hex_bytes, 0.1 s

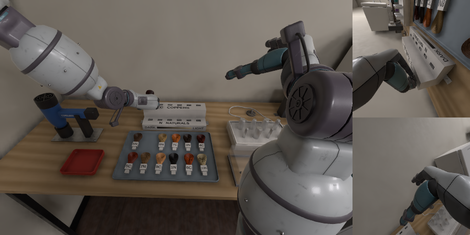R 195 139 402, -36 39 85, 80 -33 50, 119, tips 21 -14 152, 30 130 154, 6 130 155. L -128 437 651, -3 54 84, -100 -2 -2, 8, tips 22 -39 153, 23 -78 155, 9 -56 79. Camera 542, 0 63 78, 100 0 0

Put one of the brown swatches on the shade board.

8018008018008008000008008008008008008008008008007F58007F9800800800F437E784C80D7F37CD80D800800800
